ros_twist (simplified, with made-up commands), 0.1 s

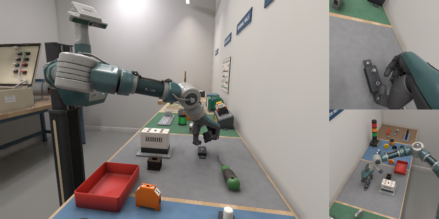R 653 -100 40, 0 -1 -100, 61 80 -1, 9, tips 17 29 105, 18 63 107, 6 43 74, -10 40 66, -21 39 59. Base. Camera 713 -770 302, -30 94 -19, 95 30 0

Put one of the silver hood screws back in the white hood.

twist: {linear: {x: -0.001, y: 0.002, z: -0.042}, angular: {x: 0.12, y: 0.07, z: 0.00}}
gripper: {position: 0.007}
thumb: {thumb_x: 0.001, thumb_y: 0.012, thumb_z: -0.007}
index: {index_x: 0.002, index_y: -0.019, index_z: -0.006}
middle: {middle_x: 0.000, middle_y: 0.000, middle_z: -0.012}
ring: {ring_x: 0.000, ring_y: 0.000, ring_z: 0.000}
little: {little_x: 0.000, little_y: 0.003, little_z: -0.025}
cmd_vel: {linear: {x: 0.000, y: 0.000}, angular: {z: 0.00}}
